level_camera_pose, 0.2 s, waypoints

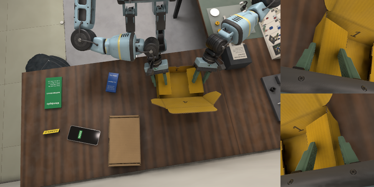R 113 931 311, 27 79 -55, -96 27 -7, 45. L 313 932 325, -19 79 -58, -96 -27 -5, 47. Base. Camera 1008, 1 96 26, 100 -1 0
R528733328527579445404527493045 L578733331481579442404473495047 B500500500

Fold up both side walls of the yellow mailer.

R528734328537578450408539493055 L579733331470578445408461495056
